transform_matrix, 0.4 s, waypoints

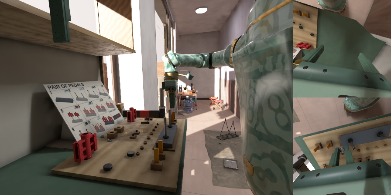R 360 -349 937, 0 0 -100, 4 100 0, 18. L 460 268 1141, 0 0 -100, 0 100 0, 110. Base. Camera 299 397 1078, 24 -96 -13, -97 -24 -5
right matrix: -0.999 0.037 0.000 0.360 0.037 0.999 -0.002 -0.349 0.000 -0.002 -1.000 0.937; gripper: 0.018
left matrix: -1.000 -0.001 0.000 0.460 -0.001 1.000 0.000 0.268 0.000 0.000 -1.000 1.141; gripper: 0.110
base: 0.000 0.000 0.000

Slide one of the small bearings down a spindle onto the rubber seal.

right matrix: -0.999 0.037 -0.002 0.372 0.037 0.999 0.003 -0.314 0.002 0.003 -1.000 0.941; gripper: 0.000
